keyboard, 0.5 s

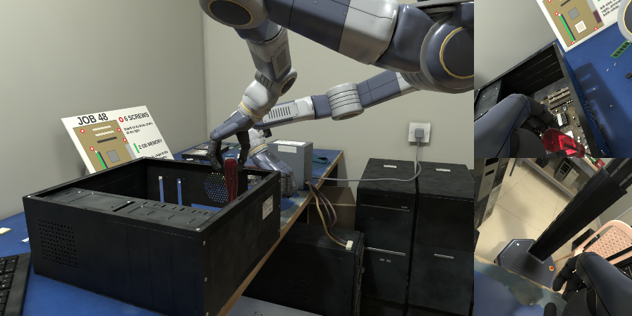R 111 361 996, 0 100 0, 83 0 -56, 8, tips 18 31 106, 18 64 108, 6 44 74, -10 41 66, -21 39 60. L -17 225 852, 4 100 7, 96 -2 -27, 24, tips 16 -28 124, 21 -67 125, 4 -66 124, -13 -62 121, -28 -64 109. Base. Camera 411, 0 24 97, 100 2 0

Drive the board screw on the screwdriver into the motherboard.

L> s1 i1 e42 j2 x15
